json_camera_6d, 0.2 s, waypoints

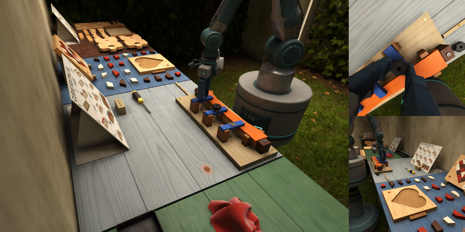R 141 -106 1014, -3 81 58, 47 -50 73, 36. Base. Camera 597, 3 -82 -58
{"arm": {"position": [0.141, -0.106, 1.014], "rotation": [-0.883, -0.293, 0.368, 0.469, -0.501, 0.727], "gripper": 0.036}, "base": [0.000, 0.000, 0.000]}

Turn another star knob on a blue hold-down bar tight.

{"arm": {"position": [0.148, -0.102, 1.008], "rotation": [-0.500, -0.512, 0.699, 0.866, -0.273, 0.420], "gripper": 0.001}, "base": [0.001, 0.001, 0.000]}
